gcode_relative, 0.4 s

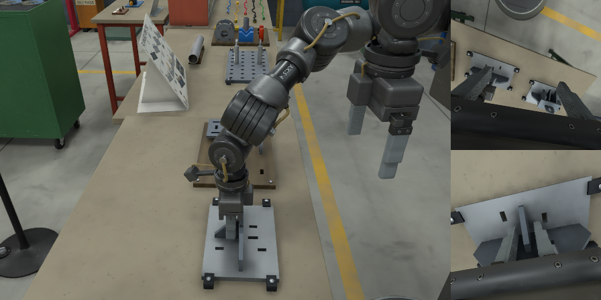R 615 -7 881, 0 0 -100, -13 -99 0, 28. L 422 142 1172, 0 0 -100, 0 100 0, 110. Camera 684 610 1482, -8 -84 -54, -100 9 0

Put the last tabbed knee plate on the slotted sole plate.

T1 G91 G1 X-3.4 Y-10.0 Z58.6 A0.0 B-0.2 C3.2 S27.8
